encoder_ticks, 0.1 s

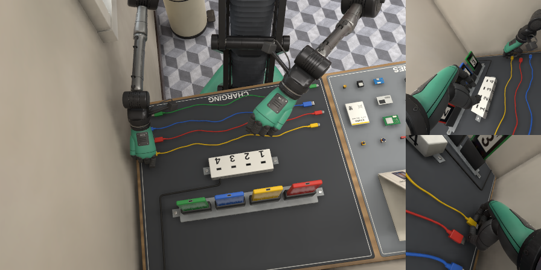R joints 2 21 -7 83 19 -45 -14, 478 -300 -4, 5 -17 -98, 96 26 0, 4, tips 17 33 106, 18 60 107, 7 43 71, -10 40 63, -21 40 57. L joints 6 18 -24 116 30 -64 0, 429 26 188, 7 -24 -97, -81 55 -20, 13, tips 15 -27 125, 15 -66 126, 6 -44 74, -10 -40 66, -22 -39 59. Torso joints 390. Base. Camera 771 2 1021, -34 -13 -93, -10 99 -10
2073,2283,1970,2997,2267,1542,1890,4,17,33,106,18,60,107,7,43,71,-10,40,63,-21,40,57,2117,2253,1771,3370,2391,1319,2045,13,15,-27,125,15,-66,126,6,-44,74,-10,-40,66,-22,-39,59,390,0,0,2048

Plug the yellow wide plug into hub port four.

2071,2284,1970,3001,2265,1536,1891,0,18,42,102,20,51,104,7,43,68,-10,40,61,-20,40,55,2120,2254,1769,3368,2397,1319,2040,13,15,-27,124,15,-66,126,6,-43,75,-10,-41,66,-21,-39,59,390,0,0,2048
